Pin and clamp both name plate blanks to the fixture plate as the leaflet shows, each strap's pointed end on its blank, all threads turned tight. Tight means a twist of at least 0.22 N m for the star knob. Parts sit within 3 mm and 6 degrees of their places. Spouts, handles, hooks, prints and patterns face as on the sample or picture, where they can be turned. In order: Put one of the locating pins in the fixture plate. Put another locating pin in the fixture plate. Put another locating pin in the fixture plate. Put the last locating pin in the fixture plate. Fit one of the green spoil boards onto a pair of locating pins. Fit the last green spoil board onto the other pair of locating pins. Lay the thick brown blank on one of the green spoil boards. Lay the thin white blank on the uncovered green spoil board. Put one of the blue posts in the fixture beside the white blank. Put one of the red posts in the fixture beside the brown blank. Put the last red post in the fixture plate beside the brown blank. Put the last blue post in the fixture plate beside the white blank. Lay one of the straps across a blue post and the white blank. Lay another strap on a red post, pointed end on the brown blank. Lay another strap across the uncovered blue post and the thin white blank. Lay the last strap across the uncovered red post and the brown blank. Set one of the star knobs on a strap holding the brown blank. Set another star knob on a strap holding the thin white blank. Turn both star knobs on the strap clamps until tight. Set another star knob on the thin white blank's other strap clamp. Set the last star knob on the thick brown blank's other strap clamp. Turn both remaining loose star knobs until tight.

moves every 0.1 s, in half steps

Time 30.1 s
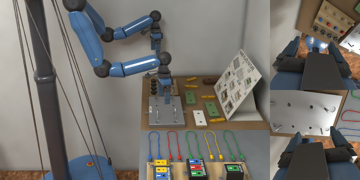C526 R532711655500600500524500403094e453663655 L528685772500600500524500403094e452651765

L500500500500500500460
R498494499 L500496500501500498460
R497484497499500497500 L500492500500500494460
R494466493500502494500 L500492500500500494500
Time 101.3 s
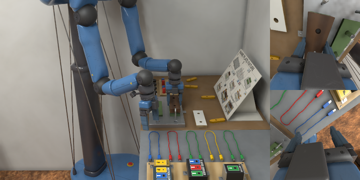C526 R512709589510599490451496413094e453683645 L548728670501600500400501505055e501682734

L498510499
L500508500
L500508500
L500508500500500500513
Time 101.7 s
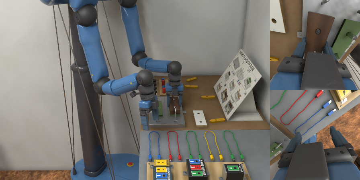C526 R512709589510599490451496413094e453683645 L548731670501600500400501505055e501682735

hold
hold
hold
hold
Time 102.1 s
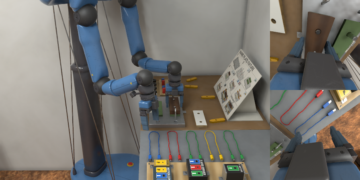C526 R512710589510599490451496413094e453683645 L548731670501600500400501505068e501682735

hold
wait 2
L499486502
L500472500
L506460496
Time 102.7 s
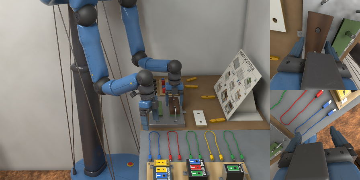C526 R512709589510599490451496413094e453683645 L548728670501600500400501505068e501682734

L515454491500500500506
L536464476
L557482461
L569498453
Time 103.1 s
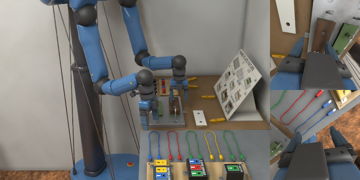C526 R512709589510599490451496413094e453683645 L555721665501600500400501505068e508678727

L574508451
L571518454
L565528458
L561538458
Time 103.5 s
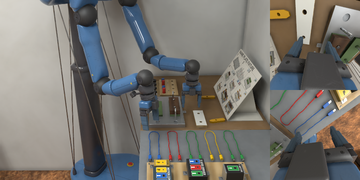C526 R512710589510599490451496413094e453683645 L571725655500600501400500505074e519670716

L555542462498498499500
L542534472
L527522483
L510510491
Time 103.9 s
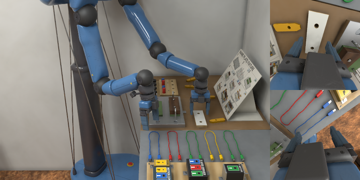C526 R512710589510599490451496413094e453683645 L581732649500600500400500504074e528660708

hold
hold
hold
L500508500
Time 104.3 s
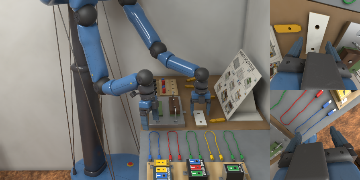C526 R512709589510599490451496413094e453683645 L581732649500600500400500504074e528660708

L502518501
L501526503
L499528502
L499524502
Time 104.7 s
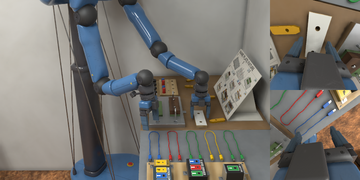C526 R512710589510599490451496413094e453683645 L581738649500600500400500504074e529658707

L500516500
L500508500
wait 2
L500500500500500500469
hold
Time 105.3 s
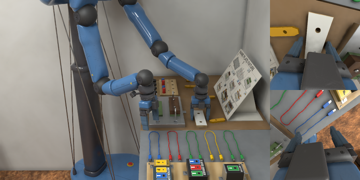C526 R512709589510599490451496413094e453683645 L581740649500600500400500504074e530657706

hold
hold
hold
hold
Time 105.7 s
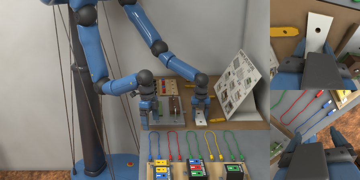C526 R512709589510599490451496413094e453683645 L581740649500600500400500504055e530657706

hold
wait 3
L497486503
L490472504
L472456510
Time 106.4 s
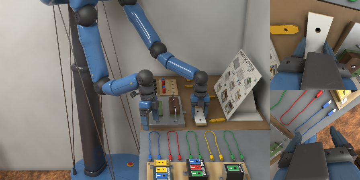C526 R512710589510599490451496413094e453683645 L579736649500600500400500504055e528660708

L454442518
L437436526
L424434532
L416442535
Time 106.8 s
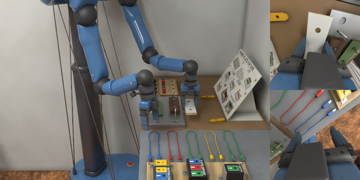C526 R512709589510599490451496413094e453683645 L565722655501600499400501504055e517671717

L411452537
L405470537
L402486540
L399500541
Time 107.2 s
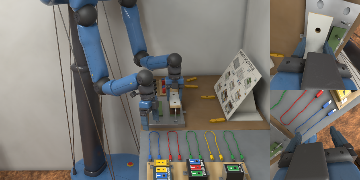C526 R512710589510599490451497413094e453683645 L544716663501600499400501504055e505679727

L399508541
L409512538
L422516531
L449518520
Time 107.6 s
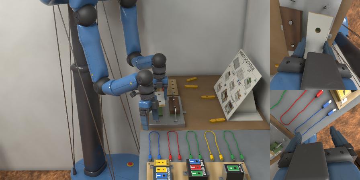C526 R512709589510599490451496413094e453683645 L526719671501600500400501504055e494684739

L477518510500502500500
L495512502
hold
L500500500
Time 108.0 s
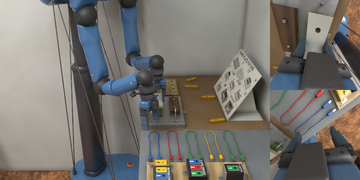C526 R512710589510599490451496413094e453683645 L524722671501600500400501505055e492684742

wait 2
L499504502
L497508501502498501500
L497510501
L500508500
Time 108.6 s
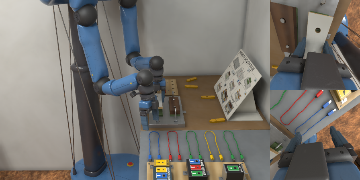C526 R512709589510599490451496413094e453683645 L524723671500600500400500504055e492684742

L500510500
L500510500
L499508502
L499508502
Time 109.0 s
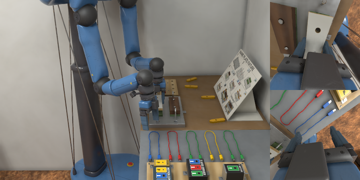C526 R512709589510599490451496413094e453683645 L524725671501600500400501504055e492684742

L500510500
L500510500
L500508500
L500508500
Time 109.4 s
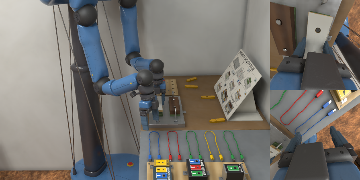C526 R512709589510599490451496413094e453683645 L524728671500600501400500504055e492684743

L500510500
L500510500
L499510502
L499508502
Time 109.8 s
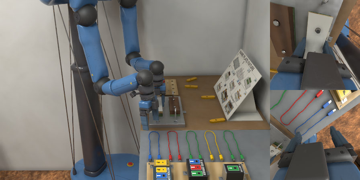C526 R512709589510599490451496413094e453683645 L524730671500600500400500504055e492685743

L500508500
L500510500500500500513
hold
hold
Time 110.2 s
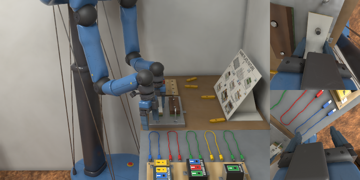C526 R512709589510599490451496413094e453683645 L524732671500600500400500504059e491685743

hold
hold
hold
hold
L499486502
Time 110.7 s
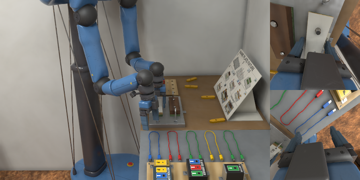C526 R512709589510599490451496413094e453683645 L524731671500600500400500504068e491685743

L499470502500498500470
L503458510500494500500
L505452524500490500500
L509462547500486500500
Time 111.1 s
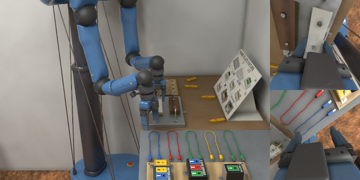C526 R512710589510599490451497413094e453683645 L525722675501600500400501498048e491685744

L514476571500484500500
L518486587500482500500
L521490597498480499500
L523498602500480500500
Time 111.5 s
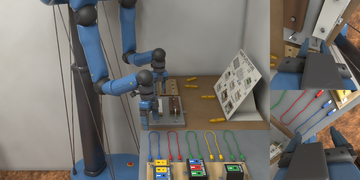C526 R512709589510599490451496413094e453683645 L529719695501600499401500484038e486686756

L522506604502480501500
L521512602502480501500
L521514602502478501500
L523512602503478499500
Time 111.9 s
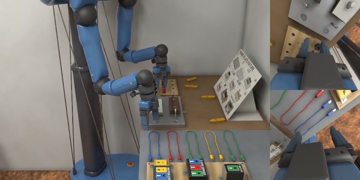C526 R512709589510599490451497413094e453683645 L534722717499600499405499468038e475684765

L523512602503480499500
L521514595500480500500
L517516585500482500500
L514516562503488499500
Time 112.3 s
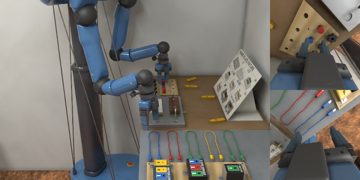C526 R512709589510599490451496413094e453683645 L538725737499600499410499455038e465683763

L509514536503492499500
L505510515
L502504505
hold
hold
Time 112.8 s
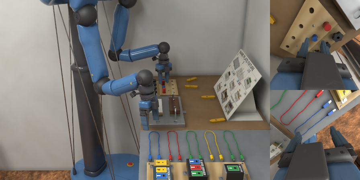C526 R512709589510599490451496413094e453683645 L539726740500600500412500453038e463682762

L500508500
L500520500
L500532500
L502538501
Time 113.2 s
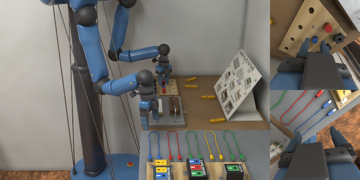C526 R512709589510599490451496413094e453683645 L539730740500600500412500453038e463682762

L500532500
L500520500
L500510500
hold
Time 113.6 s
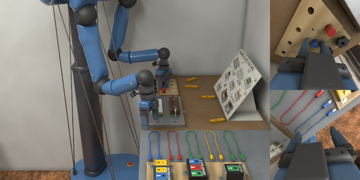C526 R512709589510599490451496413094e453683645 L539735740500600500412500453038e462682762

hold
L500498500500500500470
L500500500
hold
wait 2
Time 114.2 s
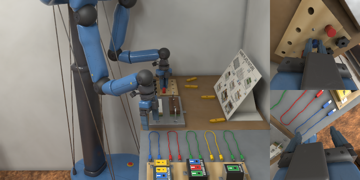C526 R512709589510599490451496413094e453683645 L539736740500600500412500453019e462682762

hold
hold
hold
L500486500
L499468497
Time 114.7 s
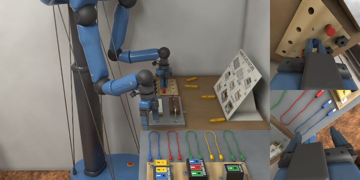C526 R512709589510599490451496413094e453683645 L539733740500600500412500453018e462682762

L493448486
L487438469
L478450443
L469470422
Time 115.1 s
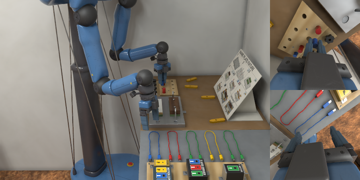C526 R512709589510599490451496413094e453683645 L535722731500600500412500453018e465682765

L464492408
L463510400
L463522405
L468528420
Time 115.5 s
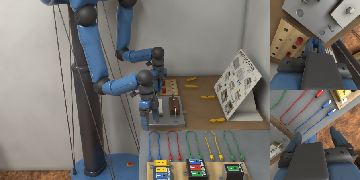C526 R512709589510599490451496413094e453683645 L527725710500600501411500453018e474684768

L480530449
L490528477
L497518492
hold
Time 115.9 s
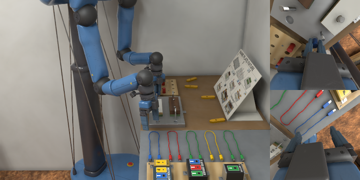C526 R512709589510599490451496413094e453683645 L525730705500600500412500453018e477684767

hold
hold
hold
L500504500
L501508503
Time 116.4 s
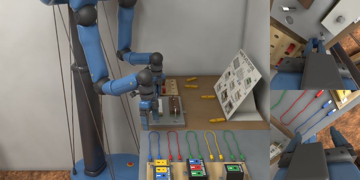C526 R512710589510599490451496413094e453683645 L525730705500600500412500453018e477684767

L501510503
L500508500
L500508500
L500508500
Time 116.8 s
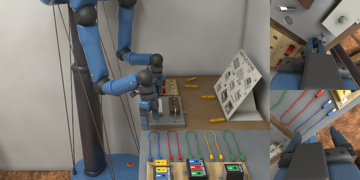C526 R512709589510599490451496413094e453683645 L526732705500600500412500453018e476684768

L500510500
L500508500501500498514
hold
L500500500500500500500
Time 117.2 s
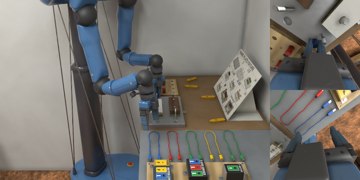C526 R512709589510599490451496413094e453683645 L525733705501600500412500453021e476684768

hold
L500500500
hold
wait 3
L500486500
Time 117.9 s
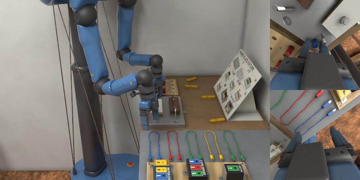C526 R512709589510599490451496413094e453683645 L525733705500600500412500453032e476684768

L499470502
L503450508
L512436518500500500506
L527448539
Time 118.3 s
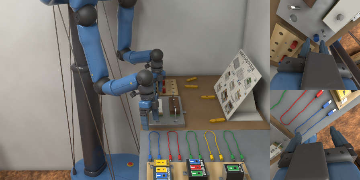C526 R512709589510599490451496413094e453683645 L527723707500600500412500453032e476684767

L540470560
L546492573
L546508573
L533518552
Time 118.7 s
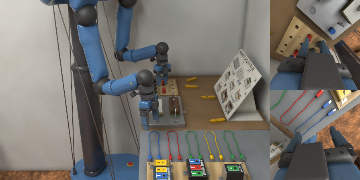C526 R512709589510599490451496413094e453683645 L536720722500600499412500453038e472684765

L519520527
L508514512
hold
hold
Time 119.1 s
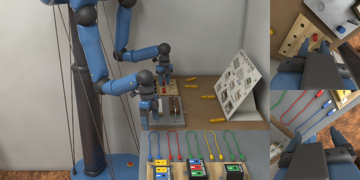C526 R512709589510599490451496413094e453683645 L538723725500600500412500453038e471684764

hold
L500512500
L498524499
L498538499
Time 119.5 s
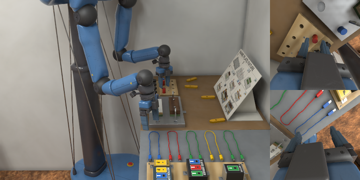C526 R512709589510599490451496413094e453683645 L538727725500600500412500453038e470684764

L500546500
L499538502
L499524502
L500512500
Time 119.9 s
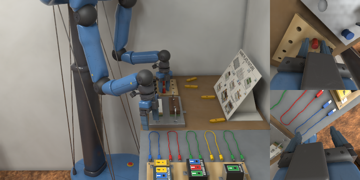C526 R512709589510599490451496413094e453683645 L538734726500600500412500453038e469683765

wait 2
L500498500500500500470
hold
L500500500
hold
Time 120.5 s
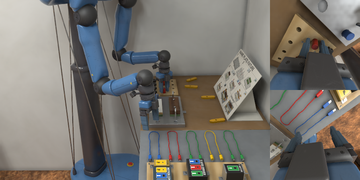C526 R512709589510599490451496413094e453683645 L538734725500600500412500453026e469683765

hold
hold
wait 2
L500492500
L500480500
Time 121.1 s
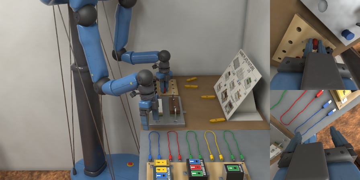C526 R512709589510599490451496413094e453683645 L538734725500600500412500453018e469683765

L500462500
L500448500
L500442500499500497500
L500444500
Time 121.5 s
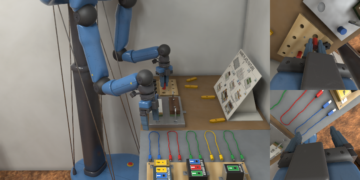C526 R512709589510599490451496413094e453683645 L538723725501600499412501453018e470684764

L500458500
L500474500500500500500
L500488500
hold
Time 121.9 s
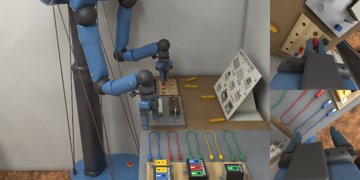C526 R512709589510599490451496413094e453683645 L538717725502600499412501453018e472684764

hold
B500499500
B502492496
B506478489
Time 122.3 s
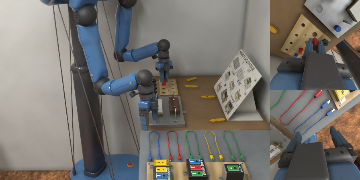C526 R511709587510599490450496413094e452683643 L538717723502600499411501454018e472684762

B511463482
B514452478
B515448476
B515449476
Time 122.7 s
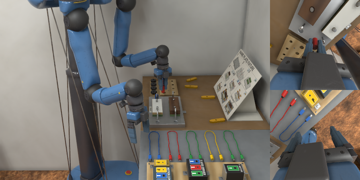C526 R497710560509599490444497417094e444683624 L534717694502600500408501460018e470684741

B513456478
L500500511498500499500 B509468484
B504484492
hold
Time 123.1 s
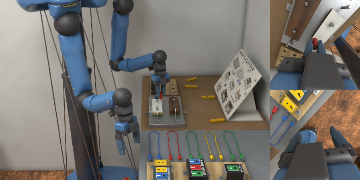C526 R488710545509599490441497419094e436683608 L530717677502600500407502464018e468684725

hold
hold
hold
hold
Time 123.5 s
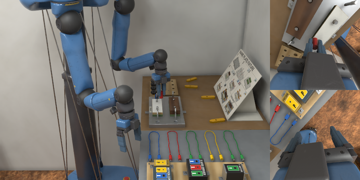C526 R489709547509599489441496419094e436683609 L531717680502600499407501464018e468684726

hold
hold
hold
hold
